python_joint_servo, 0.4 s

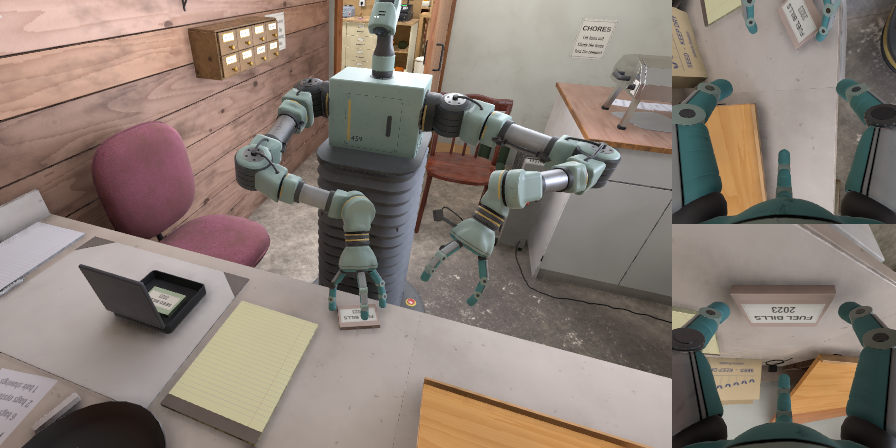R joints 78 6 -103 100 63 -83 46, 525 106 47, 53 24 -81, 1 96 29, 130, tips 0 -73 147, 63 37 147, -63 37 147. L joints 72 73 -75 123 -120 66 -126, 485 281 159, 44 -37 -82, -87 -41 -28, 126, tips 0 71 147, 61 -35 147, -62 -36 146. Torso joints 321. Camera 1133 247 722, -78 -26 -57, -33 94 2
right.servo_j([1.367, 0.104, -1.798, 1.738, 1.102, -1.446, 0.802])
right.gripper.move(0.130)
right.move_thumb(0.000, -0.073, 0.147)
right.move_index(0.063, 0.037, 0.147)
right.move_middle(-0.063, 0.037, 0.147)
left.servo_j([1.263, 1.268, -1.310, 2.140, -2.099, 1.158, -2.207])
left.gripper.move(0.126)
left.move_thumb(0.000, 0.071, 0.147)
left.move_index(0.061, -0.035, 0.147)
left.move_middle(-0.062, -0.036, 0.146)
torso.move(0.321)

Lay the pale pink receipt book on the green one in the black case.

right.servo_j([1.347, 0.103, -1.805, 1.724, 1.078, -1.432, 0.796])
right.move_index(0.064, 0.037, 0.147)
right.move_middle(-0.064, 0.037, 0.147)
left.gripper.move(0.125)
